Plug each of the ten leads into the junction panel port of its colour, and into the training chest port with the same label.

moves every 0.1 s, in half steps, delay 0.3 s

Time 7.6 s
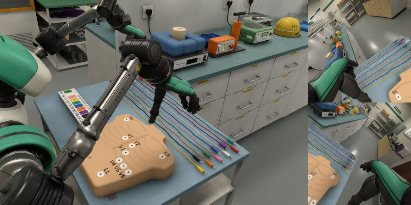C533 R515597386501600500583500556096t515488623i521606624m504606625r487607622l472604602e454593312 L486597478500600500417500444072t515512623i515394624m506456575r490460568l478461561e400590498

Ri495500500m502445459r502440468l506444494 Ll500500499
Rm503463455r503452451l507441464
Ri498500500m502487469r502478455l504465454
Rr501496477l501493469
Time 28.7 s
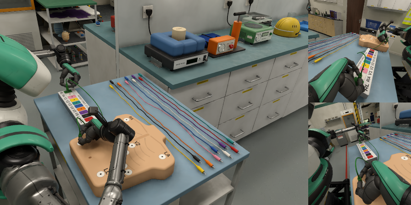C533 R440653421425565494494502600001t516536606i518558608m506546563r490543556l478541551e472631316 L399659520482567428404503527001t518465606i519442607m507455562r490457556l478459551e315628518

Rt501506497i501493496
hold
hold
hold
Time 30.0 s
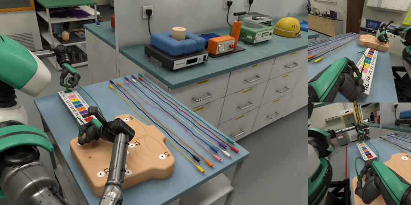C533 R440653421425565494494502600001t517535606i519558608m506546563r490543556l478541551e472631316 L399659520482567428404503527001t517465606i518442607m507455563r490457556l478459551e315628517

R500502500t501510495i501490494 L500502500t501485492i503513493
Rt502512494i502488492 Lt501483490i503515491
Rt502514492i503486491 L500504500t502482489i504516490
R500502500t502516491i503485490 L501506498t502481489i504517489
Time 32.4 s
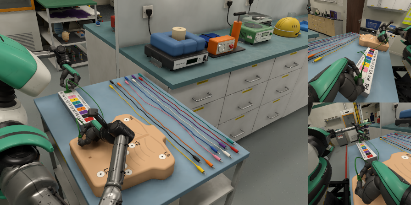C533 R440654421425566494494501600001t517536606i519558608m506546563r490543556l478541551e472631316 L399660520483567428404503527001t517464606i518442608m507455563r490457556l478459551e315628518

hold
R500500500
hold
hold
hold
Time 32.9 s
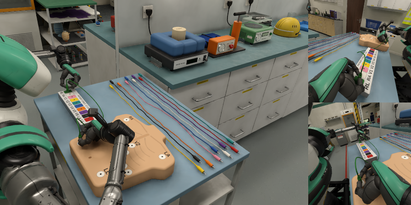C533 R440654421425566494494502600001t517536606i519558608m506546563r490543556l478541551e472631316 L399660520482567428404503527001t517464606i518442608m507455563r490457556l478459551e315628518

Rt502521486 L500500500t502482489
Rt501511494i502490494 Lt501491495i502509495
Rt500499500i500499500 Lt500501500i500501500
Ri500501500 Li500499500
Rt500498500i499502500 Lt500502500i500498500
Rt500498500i500502500 Li500498500
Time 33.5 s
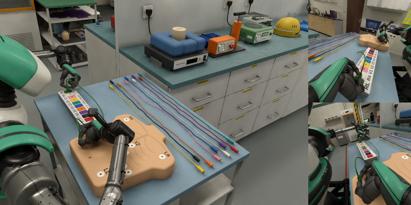C533 R440654421425566494494502600001t517536606i519558608m506546563r490543556l478541551e472631316 L399660520482567428404503527001t517464606i518442608m507455563r490457556l478459551e315628518

hold
R507486500503500492500 L502486504506500502500
R518464498506498482500t501500500i500499499m500498508r500499504l500499503 L503466512514500500500i500501500m500501506r500502505l501502504
R518462498504498481500t501501500m500498512r500497510l501498509 L503466512514500500500t500499500m500501511r500503510l501502509
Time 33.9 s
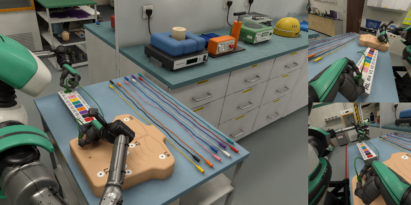C533 R440654421425566494494502600005t517533606i519560608m506546563r490543556l478541551e472631316 L399660520482567428404503527004t517466606i518440608m507455563r490457556l478459551e315628518

R508480499501498491500t501506497i500494497m500499508r500498508l501498507 Lt501494497i501506497m500501508r500502507l501502507
Rt500503500i500498500m500500504r500499506l500499505 L500496503t500498500i500503500m499500505r500501505l500500504
Rt500504499i500497499r500500501l500500501 Lt500497498i500504498r500500501
Rt501511495i502490495m500500498r500501498l500500499 Lt501491495i502509495m500500498r500500498l500499498
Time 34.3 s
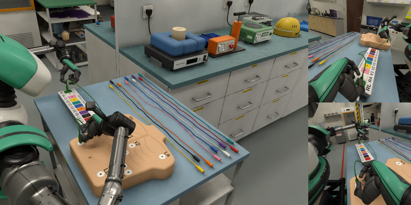C533 R443649421432573495493500600003t518533606i519559608m506543572r490540563l479539557e472630316 L400655522482573434404500527002t518466606i518441608m507457571r490460563l479461557e316627518

Rt500499500i500499500m500500501r500500501l500500501 Lt500502501i500501500m500500501r500500501l500500501
Rt501504498i501495498m500500499r500500499l500500499 Lt500497499i500504499m500500499r500500499l501500500
Rt500497503i499504503m500500502r500500502l501500501 Lt499503503i499496503m500500502r500500502l500500501
Ri499504502r500500501 Li499496502l500500501
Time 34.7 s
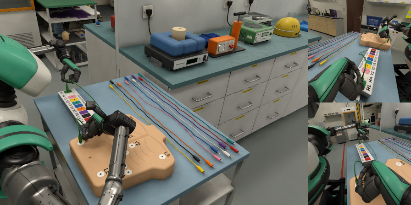C533 R443648421432573495492500600000t518541604i520552605m506543572r490541564l478539558e473630317 L400655522482573434404500527000t518460603i520447605m506457572r490460564l478460558e316627518

Rt499497502
hold
hold
R487500501 L495500489
R480502500 L494502481
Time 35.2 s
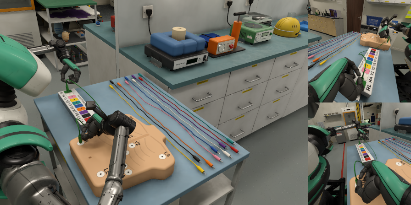C533 R443648421432573495492500600000t518537607i519556608m507543574r490540566l479539559e473630317 L400655522482573434404500527000t517463606i519444608m506457574r490460566l478461560e316627518

R483510500 L495510487
R493520500 L498518496
R500522500 L500522500
R503524500 L500524500
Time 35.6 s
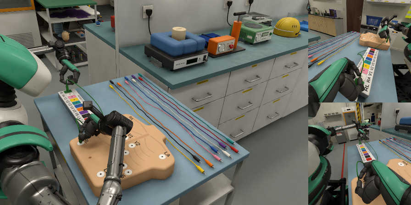C533 R441649421432573495492500600000t517537607i519557608m507543574r490540566l479539559e473630317 L399656520482573434404500527000t517463606i519443608m506457574r490460566l478461560e315627517

R500528500 L502524501502500501500
R499530502t498502500i500499501m500500499 L502526501
Rt499507498i501495499m500500497r500500497l500500498 L500526503t499498500i500502500m500500499r500500499l501500499
R502524501t499512495i502490496 Lt499493498i501506498m500500497r500500497l501500497
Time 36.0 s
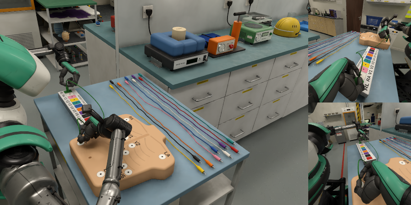C533 R440652421432573496493499600000t520537605i519556606m507543574r490540566l479539559e472630316 L399658520482573434404501527000t519462605i519443607m506457574r490460566l478461560e314627517

Rt500518490i503484492m500500497r500500497l500500497 Lt500487495i502512495
Rt499520488i502482490m500500497r500500497 Lt500481490i503517491m500500497r500500497l500500497
R499518502t499520488l501500498 L500522503t501481489m500500497
R502512501t499515493i502487495m500500499r500500499l501500500 L500512503t499486493i501514494m500500499l501500500
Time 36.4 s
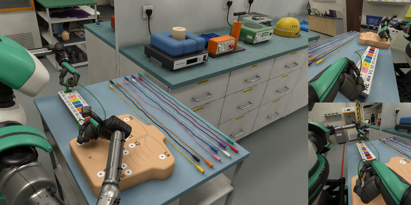C533 R440653421432573496493499600000t522538604i522557605m507543572r490540564l479539558e472631316 L399659519483574435404501527000t520462604i519443605m506457572r490460564l479461558e315627517

R502502501t497504499i500497500m500500503r500500502l500500502 L500502503t498497499i500503500m500500503r500500502l500500502
R502494501t496495502i499504503m500500505r500499503 L499492502t496506502i498496503m500500505r500499503l500501502
R503486500498502499500t496494502i499506503r500500502 L500482503t496507502i498494503r500500502l500500502
R512466501499504492500t497494501r500500502l500500502 L503462512507496500500t497507502i498494502r500500502l500500502
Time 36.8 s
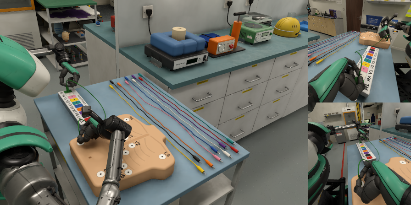C533 R440652421432573495492499600000t521538605i519556605m507543569r490540561l479539556e472631316 L399659520482573434404501527000t522461605i520444605m506457570r490460562l479461556e314627517

R523450502494506484500t499497500 L505448523519494501500t499503500i499497500
R542444503492510477500r500500502 L512442535526490501500
R561448504493512473500t501500500 L523446544530488502500t500499500i500501500
R581462504493512473500 L540458544530490502500
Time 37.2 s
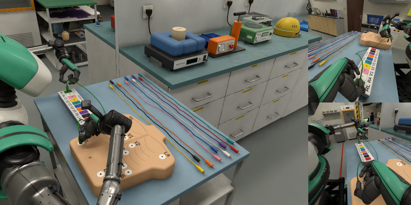C533 R443646421437577495495502600006t517532606i518562608m507543574r490540565l479539559e473629317 L400652523483577439403498524007t517469607i518438608m506457574r490460566l479461559e315627517

R594478503491512474500e515484523 L555470537530490502500
R601490503491510474500 L562480530529490501500
R604494503491510474500 L563482528527490500500
R603494505493510475500 L563484528526492501500
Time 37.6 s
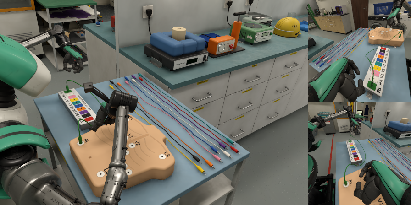C533 R460638422453588495505508600006t518532606i518562608m507543574r490540566l479539559e477626322 L408643532486589456402492515005t517468607i518438608m506457574r490460566l479461560e322627521

R603496505494510474500 L565486527526492501500
R604498503494510474500 L565488527526490501500e556490515
R602498502493510475500 L565488527529490501500e549484511
R601500503491510474500e513488527 L565492527529490501500
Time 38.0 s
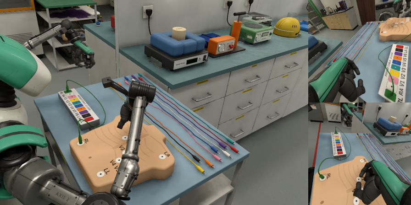C533 R480636422467594494514511598006t518532606i518562608m507543574r490540566l479539559e479625326 L420640538487595471401489508005t517468607i518438608m506457574r490460566l479461560e331626525

R601506506493510473500e511486525 L565498527529490501500
R601510506494512471500 L565504527530490502500
R600516508492512470500 L565510527532490501500
R599522509492512470500 L565514527532490501500
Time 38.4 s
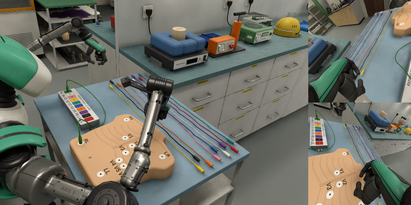C533 R506636423486598490525514596006t518532606i518562608m507543574r490540566l479539559e483622333 L436638546487599493401487497005t517468607i518438608m506457574r490460566l479461560e346623528

R599526509492512470500 L563522528533490502500
R596532510491512469500 L563530528533488502500
R595538512491512469500 L563538525533488502500
R592544512492514467500e506504522 L561546524536488501500
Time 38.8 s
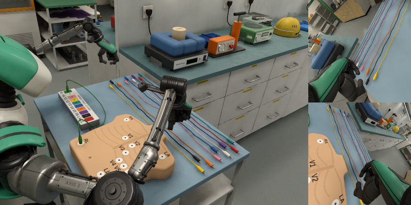C533 R526639424503599485535513593006t518532606i518562608m507543574r490540566l479539559e485622338 L448640552486598512402487488005t517468607i518438608m506457574r490460566l479461560e355622528

R591548514492514467500 L560550526536490501500
R588550514490512466500 L560552526536490501500
R588552514490512466500 L560556526535488503500
R588552514492512467500 L559554525533488502500e555510485
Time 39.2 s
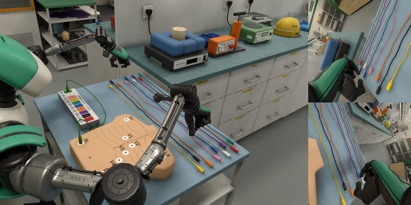C533 R547647426523595477547510588006t518532606i518562608m507543574r490540566l479539559e487623344 L461648559482592535403491476005t517468607i518438608m506457574r490460566l479461560e365623528

R584548513492512470500 L555552522533490502500
R566540511494510474500 L545540520529492501500
R547530509495506479500 L532532513519494501500
R524518505 L516518509510498500500
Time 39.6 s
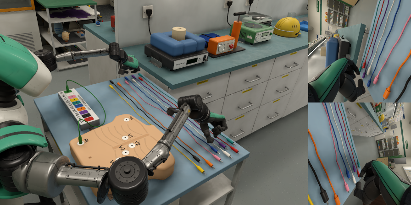C533 R569658428542584466558504581006t518532606i518562608m507543574r490540566l479539559e489627355 L475659566476579557406497465005t517468607i518438608m506457574r490460566l479461560e380626524

L503508502
R498500499
hold
hold
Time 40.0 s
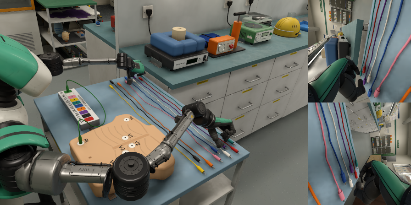C533 R576662429548579462561500579006t518532606i518562608m507543574r490540566l479539559e490629359 L480663568474573563407500462005t517468607i518438608m506457574r490460566l479461560e385628522

hold
R505516496500504500500 L499516504500496500500t500499499i500502499
R509532491500508500500 L499532509500492500500t501495497i501506497m500500498r500500498l500500499
R510538490500508500500 L500538510500490500500t500499499i500502499m500500499r499500500l501500500
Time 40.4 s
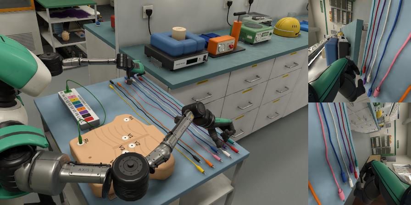C533 R576662429549579463561500580006t518532606i518562608m507543574r490540566l479539559e490629359 L480663568475573563407500463005t517468607i518438608m506457574r490460566l479461560e385628522

R509532491500506500500 L500532510t501495498i501505498m500500498r500500498l500500498
R507524490500504500500 L496524509500496500500t500502502i500498502m500500501r500500501l500500501
R505516489e500500497 L491516509l500500501
R505514489e499498494 L491514509
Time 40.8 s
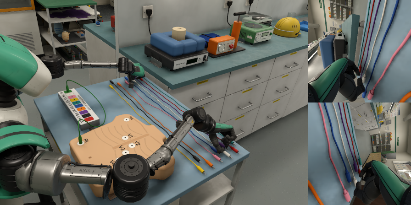C533 R577668428547579460564500577006t518532606i518562608m507543574r490540566l479539559e490631359 L480670570471573562409500458001t518465605i518442606m506457573r490460565l479461559e386630521

R504512491 L493514510
R502510494 L495510507
Li499499500
R503506500
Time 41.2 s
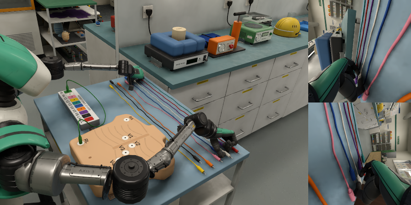C533 R579672425546579460565500576006t518532606i518562608m507543574r490540566l479539559e490632359 L478673572471573561410501457003t517466606i519440608m506457574r490460566l479461560e386632521

Rt499502500i500497500 Lt500498501i500502501
Rt500505500i501495500 Lt500496501i500504501
Lt500498501i500502501
Ri500496500 Lt501496498i501504498m500500499r500500499l500500499
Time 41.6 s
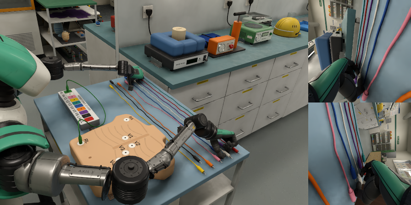C533 R579672425547579460565500576006t518532606i518562608m507543574r490540566l479539559e490632359 L478674572471574561410501457002t517466606i518440607m506457574r490460566l479461560e386632521

Rt500502498i500497498m500500499r500501499 Lt502491495i502509495m500500497r500500497l501500497
Rt501507496i501493496m500500497r500500497l500500498 Lt502487492i502512493
Rt502511494i502489494l501500497 Lm500500497r500500497l501499497
Rm500500497r500500497 Lm500500497r500500497
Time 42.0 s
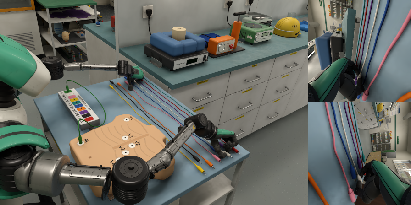C533 R579672425547579460565500576001t517535606i518559608m507543574r490540566l479539559e490632359 L478673572471574561410501457000t517464606i518441607m506457573r490460565l478461559e386632521

Rt502512494i502488495m500500497r500500497l501501497 Lm500500497r500500497l500500498
Rm500500497r500500497 Lm500500497r500500497l500500498
Ri502488494m500500497r500500497l500500498
R500502500m500500497r500500497l500500498 L499504502499500502500m500500497r500499497l500499498
